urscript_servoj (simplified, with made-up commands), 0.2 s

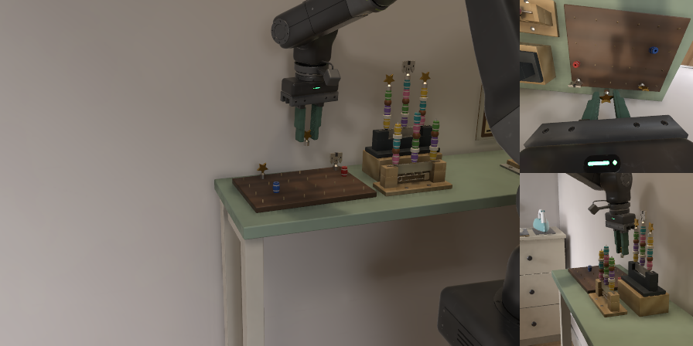R joints -33 36 77 -2 62 18, 555 237 940, 9 2 -100, -27 96 0, 24. Torso joints 387. Camera -578 574 1262, 93 -19 -33, -21 -98 -1
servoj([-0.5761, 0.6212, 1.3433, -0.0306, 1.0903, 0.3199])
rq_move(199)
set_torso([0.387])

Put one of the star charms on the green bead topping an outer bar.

servoj([-0.5392, 0.5336, 1.3387, -0.0055, 1.1797, 0.0537])
rq_move(219)
